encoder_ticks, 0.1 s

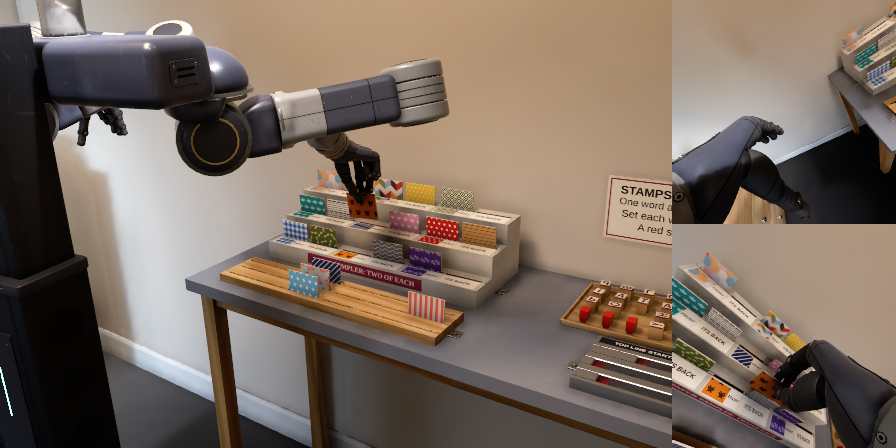R joints 47 96 -102 109 44 -72 82, 536 -209 191, 13 -14 -98, 98 -16 15, 0, tips 15 40 124, 24 54 125, 6 54 126, -10 41 61, -21 40 55. L joints -24 109 70 121 -80 -102 -96, 372 350 320, 0 0 -100, -100 0 0, 96, tips 15 12 123, 21 -106 124, 4 -106 125, -13 -107 122, -28 -104 102. Torso joints 572. Base. Camera -626 -808 589, 82 47 -33, 48 -88 -5
2585,3143,889,3288,2552,1230,2981,0,15,40,124,24,54,125,6,54,126,-10,41,61,-21,40,55,1771,3291,2846,3424,1141,892,961,96,15,12,123,21,-106,124,4,-106,125,-13,-107,122,-28,-104,102,572,0,0,2048

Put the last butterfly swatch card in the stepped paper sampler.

2487,3091,847,3207,2489,1218,3017,0,15,44,123,23,53,125,6,52,125,-10,40,61,-21,40,55,1771,3290,2850,3426,1143,893,958,96,15,12,123,21,-106,124,4,-106,125,-13,-107,122,-28,-104,102,574,0,0,2048
